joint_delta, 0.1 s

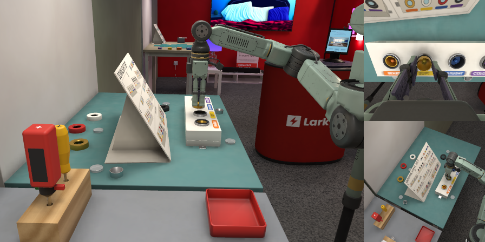R joints 90 106 -77 86 105 -104 0, 608 -378 114, 0 0 -100, 0 -100 0, 34. Torso joints 603. Base. Camera 677 686 413, -1 -94 -34, -100 0 3

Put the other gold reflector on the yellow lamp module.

R506496500508498502501494 B500500500
